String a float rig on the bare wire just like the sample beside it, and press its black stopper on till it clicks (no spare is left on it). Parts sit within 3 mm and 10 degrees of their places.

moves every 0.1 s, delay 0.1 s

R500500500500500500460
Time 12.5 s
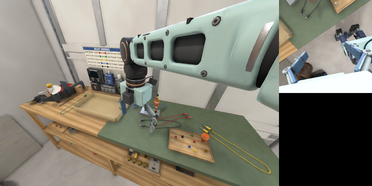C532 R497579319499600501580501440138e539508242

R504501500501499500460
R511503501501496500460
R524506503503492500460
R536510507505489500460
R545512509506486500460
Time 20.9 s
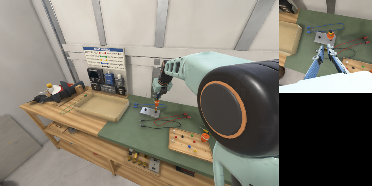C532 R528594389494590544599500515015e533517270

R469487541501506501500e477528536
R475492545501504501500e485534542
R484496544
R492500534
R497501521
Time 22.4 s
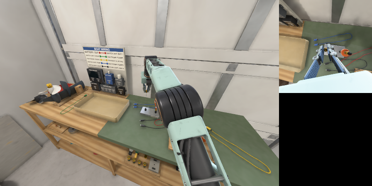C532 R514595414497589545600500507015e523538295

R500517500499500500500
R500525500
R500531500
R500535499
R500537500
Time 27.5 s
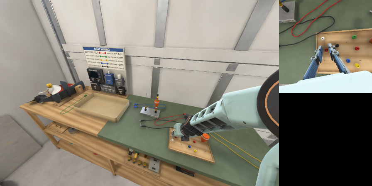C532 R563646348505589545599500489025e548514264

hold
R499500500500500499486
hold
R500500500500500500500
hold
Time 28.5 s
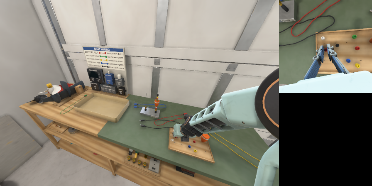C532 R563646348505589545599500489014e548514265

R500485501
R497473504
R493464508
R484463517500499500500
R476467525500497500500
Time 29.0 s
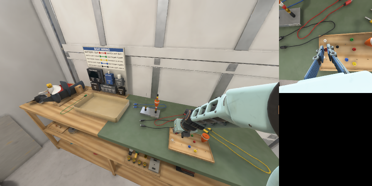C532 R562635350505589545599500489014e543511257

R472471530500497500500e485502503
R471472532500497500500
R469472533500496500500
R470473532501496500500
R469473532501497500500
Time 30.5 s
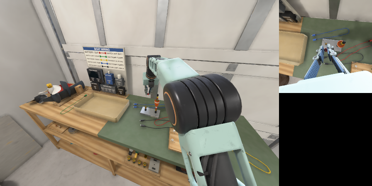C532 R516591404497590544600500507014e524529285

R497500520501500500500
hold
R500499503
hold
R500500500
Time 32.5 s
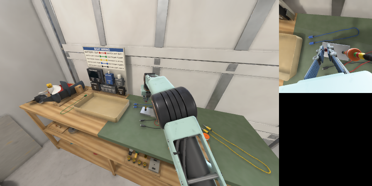C532 R514621414497589545600500507014e521541296

R500521500e499505504
R500514500e499503503
Re500502501
hold
R501499500
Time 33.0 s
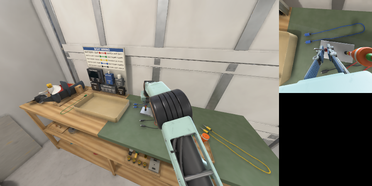C532 R514631414497589545600500507014e520543298

hold
R500500500500499500511
hold
R500500500500500500500
hold
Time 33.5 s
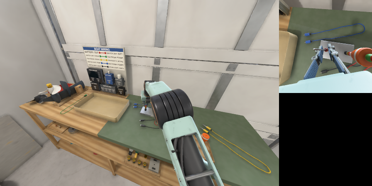C532 R514631414497589545600500508025e521543298

R500500499
R500498493
R501496486
R504493473
R508492463500500500496
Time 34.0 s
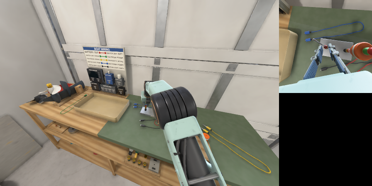C532 R514630409497589545600500507025e521540296

R516493458501499501500
R524496458502497501500
R533500462504495501500
R538504466505493501500
R541506469505493502500
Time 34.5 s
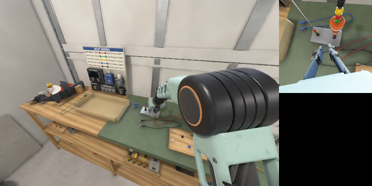C532 R527627388493586551599500513021e530523279

R541505469505493502500e543486480
R539504470505493501500e538490480
R538505471504494501500e537493481
R538506473504494501500e535496482
R537506473505493501500e530497483
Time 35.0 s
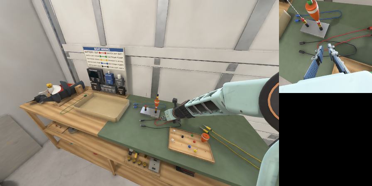C532 R549630371484580558597501525021e553515267

R534508475505494501500e527500487
R530515478504495501500e527504494
R521519484503496501500e523507502
R510518492
R503513497
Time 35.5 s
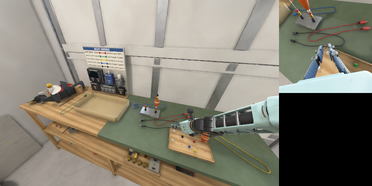C532 R564638360477575563594500534021e569517263

hold
R500501500
hold
hold
R500503500
R500506500
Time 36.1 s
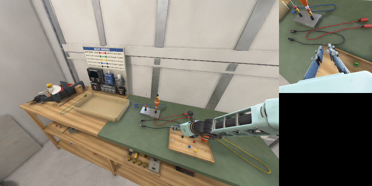C532 R565639360478575562594500534021e570518263

R500510501499500500500
R500513501
R500511501
R500507500
R500504500
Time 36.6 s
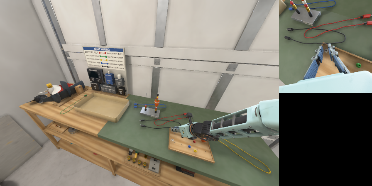C532 R565645360478575562594500534021e573520267

hold
hold
R500500500500499500489
hold
hold
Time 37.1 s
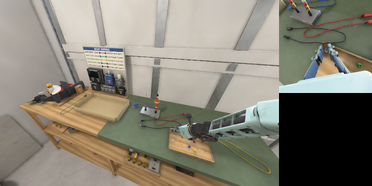C532 R565646360477575562594500534018e573521268

hold
hold
R500500500500500500496
R500500500500500500505
hold
hold
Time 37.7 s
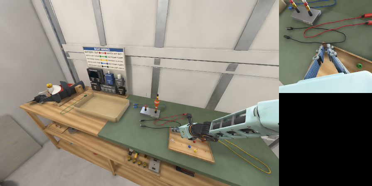C532 R565646360477575562594500535014e573521268

R501493500
R500484500
R496471503
R490462508500501500500
R480461515500504500500
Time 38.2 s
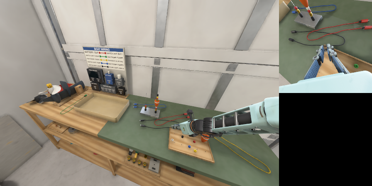C532 R563636361477575562594500534014e570517263

R472464523500506500500
R467467527500506500500
R465468528501506500500
R465469527501506500500
R465469527500506500500
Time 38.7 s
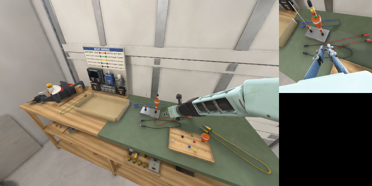C532 R547617374484575564597500525014e554512259

R464468528500506500500
R464469527501506500500
R463469528501507501500
R464471528501507501500
R466473532501506500500
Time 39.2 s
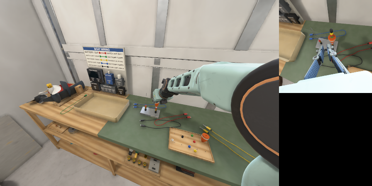C532 R527600389491576565599500514014e537513262

R470477537501506500500
R477485541
R484493541
R492498532
R496500520
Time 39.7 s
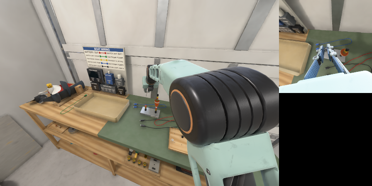C532 R515591409495576565600500507014e525522276

R499500509
hold
R500500500
hold
hold
R500504500
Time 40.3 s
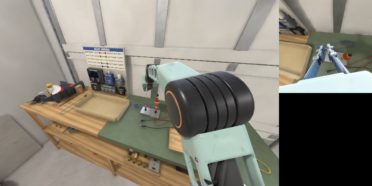C532 R514591413495575566600501507014e525525280

R500507500499500499500
R500509500
R500508500
R500509500
R500513500
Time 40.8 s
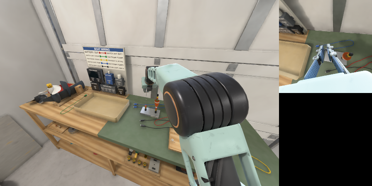C532 R514595413496576565600500507014e524526281

R500522499
R500529499
R500532499
R500534499
R500534499
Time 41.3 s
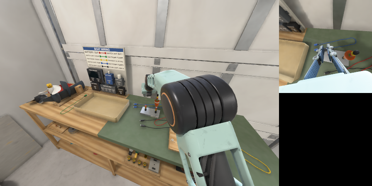C532 R514607413496575566600500507014e523528284

R500534499
R500531499
R500528499
R500519499
R500512499
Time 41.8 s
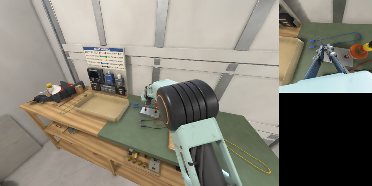C532 R514626413496575566600500507014e523533289

hold
hold
R500500499
hold
R500500499500500500511
hold
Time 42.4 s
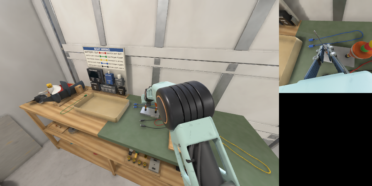C532 R514628413495575566600500507014e523533290

hold
hold
R500499500
R500498494
R501496485
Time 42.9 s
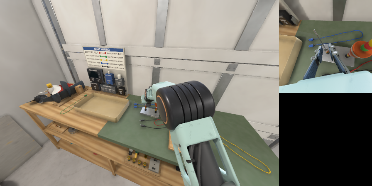C532 R514628412496575565600500507025e523533290

R505492471
R510491459499501500529
R520491456499503501500
R531494459498504501500
R543497465497505500500
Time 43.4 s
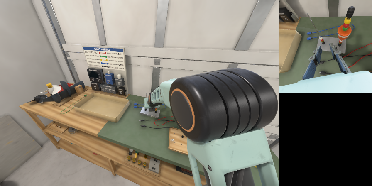C532 R521623394497576565600501504041e526522277

R547500469496506500500
R548501471496507500500
R547500471497507500500
R547500471497506500500
R547500472497506500500
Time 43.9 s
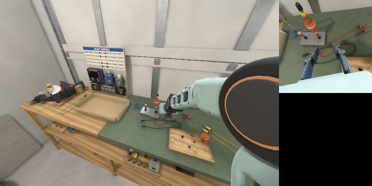C532 R546623377504579562600501493054e537514265

R547500472497506500500e514494484
R547500471497506501500e513494484
R547500471497507501500e513495485
R548500472497507500500
R547500471497506500500
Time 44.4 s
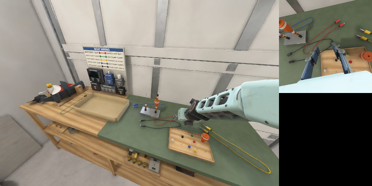C532 R572623361510582557598501481054e546511256

R548500471497506500500
R547500471497506500500
R546501472497506500500
R542508474497506500500
R535515479498505500500
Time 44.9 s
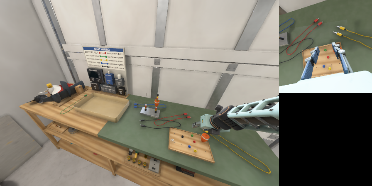C532 R598623345515584552596501471054e552509250

R522518487498503500500
R509516494
R502509498500501499500
hold
hold
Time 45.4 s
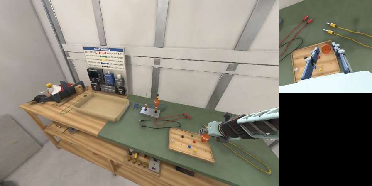C532 R606630340517585549594500467054e557511252

hold
R500503501
R500507501
R500511500
R500514499
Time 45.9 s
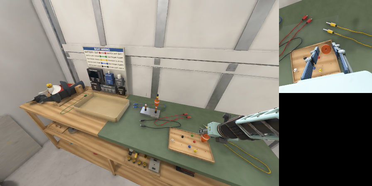C532 R606632340518585549594500466054e558511253

R500512500
R500508500
R500503500
hold
hold
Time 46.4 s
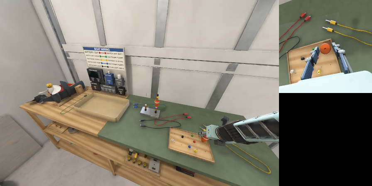C532 R606636340518585549594500466054e562512255

R499501500499499501482
hold
R501500500500500500500
hold
hold
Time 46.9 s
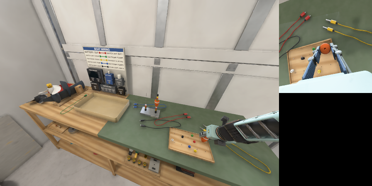C532 R606636340517586549594500467039e562512256

hold
R500493500500500500497
R500485500
R499473501
R498463503
R488460508500499500500
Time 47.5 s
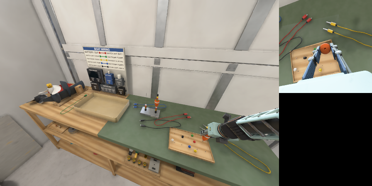C532 R606630340517586549594500467038e557511252

R477463514500497500500
R468471521500496500500
R462479526500495500500
R458483527500495500500
R457483527500495500500
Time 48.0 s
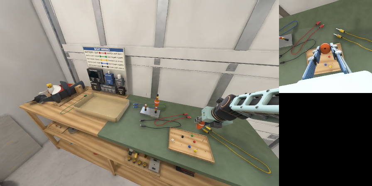C532 R590611350514586550596500474038e549508246

R458483527501494500500
R458483527501494500500
R458483527500494500500
R458483527500494500500
R458483527500494501500
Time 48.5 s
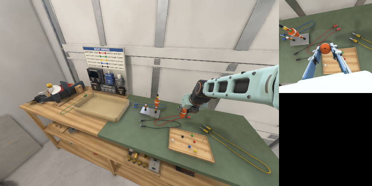C532 R569602364509586551599500483038e546509249

R458483526500495501500
R457483527501495500500
R458484527501494500500e489506517
R458483527501494500500
R458483527500494500500
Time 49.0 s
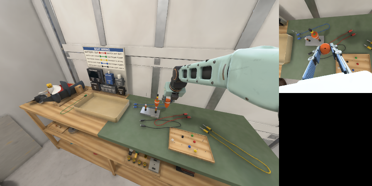C532 R545593378504586552600500493038e542511257

R459483527500495500500
R458483528501494501500
R460485532501494501500
R467489536501495500500
R474494540501497500500
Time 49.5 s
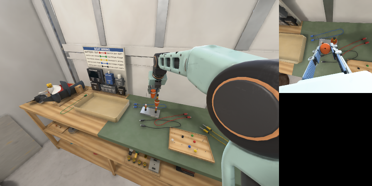C532 R522583394498586551600500504038e536517272

R483498540
R491500531
R496500520
R499498509
hold
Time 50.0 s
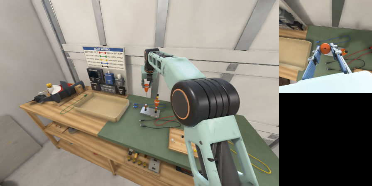C532 R514582412497586551600500506038e531531290

hold
R500500500
R500501500
R500504500500499500500
R501507500
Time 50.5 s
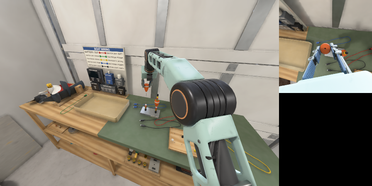C532 R514582412496585552600500507038e531531290

R501509500
R500509500
R500512500
R500516500
R500525500
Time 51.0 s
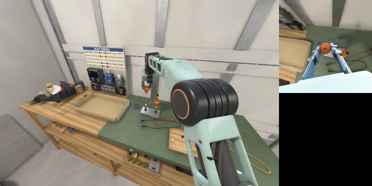C532 R514588412496585552600500507038e532531289

R500532500
R500536500
R500536499
R500534499
R500531499
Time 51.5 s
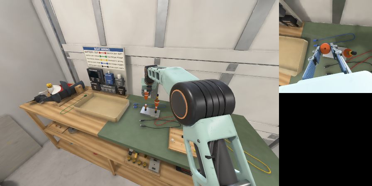C532 R514604413496585552600500507039e531532290

R500523499
R500514499
R500505499
hold
hold
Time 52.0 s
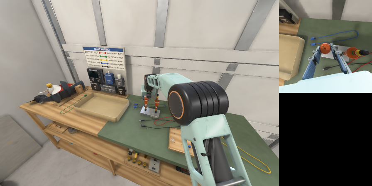C532 R514615413496585552600500507038e531533292

hold
R500500499499500500515
hold
hold
hold
hold
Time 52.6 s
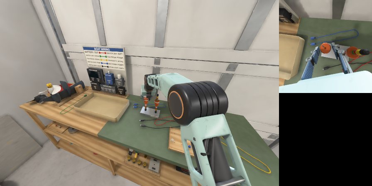C532 R514615412496586551600501507054e531534292

hold
R500499497
R501497490
R502494478
R504491464
R511491456500500500471
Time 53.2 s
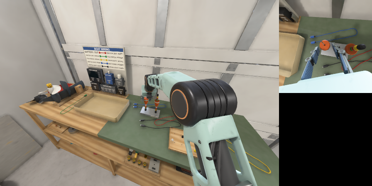C532 R515613405496586552600500507054e532526284

R522495454499502500500
R534503460498504500500
R542509468498506500500
R547513473498506500500
R548514474498506500500
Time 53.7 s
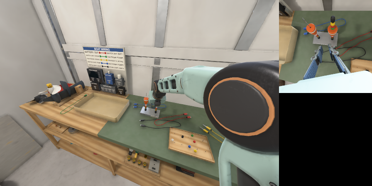C532 R528613385499586551600500502025e537517270

R548514475498506500500
R547513475498506500500
R548513475497506500500
R547513475498506500500
R547514475498506500500
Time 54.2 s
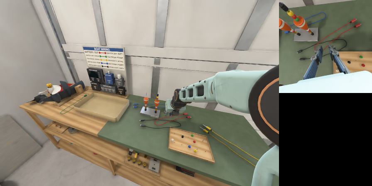C532 R555621372504587549600501491025e545513263

R547513475498506500500
R547513475498506500500
R547513475498506500500
R544517476498506499500
R538523480499505499500e512504507
